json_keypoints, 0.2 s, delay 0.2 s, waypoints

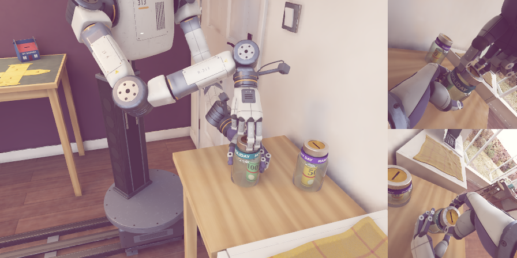R 638 -153 138, 0 0 -100, 61 -79 0, 53, tips 16 14 124, 24 81 125, 6 83 125, -10 43 56, -22 42 50. L 637 -155 63, 44 -84 -31, -89 -46 -1, 74, tips 14 -3 125, 21 -94 127, 4 -91 126, -12 -91 121, -27 -91 109. Camera 941 -765 557, -54 67 -50, 78 63 0
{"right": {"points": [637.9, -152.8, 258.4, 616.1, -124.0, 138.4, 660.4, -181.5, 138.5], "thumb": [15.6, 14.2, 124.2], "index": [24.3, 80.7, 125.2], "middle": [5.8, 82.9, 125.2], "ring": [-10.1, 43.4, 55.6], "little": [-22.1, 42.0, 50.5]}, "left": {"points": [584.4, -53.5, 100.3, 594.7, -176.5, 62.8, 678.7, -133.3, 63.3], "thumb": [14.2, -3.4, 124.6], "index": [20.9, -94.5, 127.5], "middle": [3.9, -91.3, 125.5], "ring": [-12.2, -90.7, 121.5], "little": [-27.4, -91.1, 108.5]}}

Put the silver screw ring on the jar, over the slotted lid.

{"right": {"points": [640.2, -154.9, 256.4, 639.6, -125.6, 136.5, 639.3, -183.5, 136.3], "thumb": [18.7, 58.9, 109.1], "index": [21.6, 57.3, 120.4], "middle": [5.3, 58.1, 118.3], "ring": [-10.2, 43.6, 55.5], "little": [-21.7, 42.1, 50.4]}, "left": {"points": [586.5, -53.4, 100.8, 602.8, -172.8, 62.9, 673.1, -137.3, 63.2], "thumb": [16.9, -49.7, 115.6], "index": [20.6, -76.9, 129.4], "middle": [4.0, -73.7, 122.8], "ring": [-11.9, -84.9, 121.3], "little": [-27.7, -92.7, 108.5]}}
